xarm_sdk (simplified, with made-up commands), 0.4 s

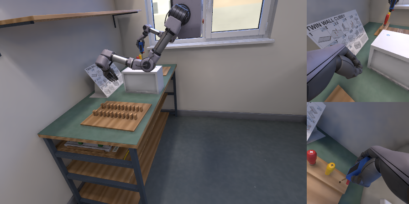R 612 -532 1077, 2 2 -100, 100 9 2, 36, tips 15 22 124, 23 73 125, 5 74 124, -13 73 122, -33 69 109. L 555 220 982, -37 -34 -87, -77 63 9, 0, tips 15 -41 124, 21 -51 126, 5 -50 125, -11 -51 122, -29 -52 110. Base. Camera -152 1347 1417, 31 -83 -47, -95 -29 -11
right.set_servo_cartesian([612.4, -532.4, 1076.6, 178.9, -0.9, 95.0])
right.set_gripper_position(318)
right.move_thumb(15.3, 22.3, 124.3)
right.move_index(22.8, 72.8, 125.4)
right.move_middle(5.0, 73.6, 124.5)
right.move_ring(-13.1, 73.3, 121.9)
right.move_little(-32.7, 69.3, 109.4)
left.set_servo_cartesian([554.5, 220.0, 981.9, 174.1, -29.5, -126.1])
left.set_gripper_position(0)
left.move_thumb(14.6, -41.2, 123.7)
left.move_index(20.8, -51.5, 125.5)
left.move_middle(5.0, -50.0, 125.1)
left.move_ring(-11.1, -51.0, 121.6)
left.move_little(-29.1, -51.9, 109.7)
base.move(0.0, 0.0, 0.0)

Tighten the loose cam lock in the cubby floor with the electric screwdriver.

right.set_servo_cartesian([612.1, -532.2, 1096.6, 178.9, -0.9, 95.0])
right.set_gripper_position(186)
right.move_thumb(19.4, 61.4, 108.9)
right.move_index(20.8, 49.2, 118.4)
right.move_middle(5.0, 64.1, 121.6)
right.move_ring(-12.6, 66.5, 120.5)
right.move_little(-33.1, 70.0, 109.4)
left.set_servo_cartesian([554.7, 219.8, 982.0, 174.1, -29.5, -126.1])
left.move_thumb(15.5, -44.4, 123.2)
left.move_index(20.7, -48.3, 124.6)
left.move_middle(5.0, -48.7, 124.2)
left.move_ring(-11.6, -51.6, 121.6)
left.move_little(-29.3, -52.3, 109.7)
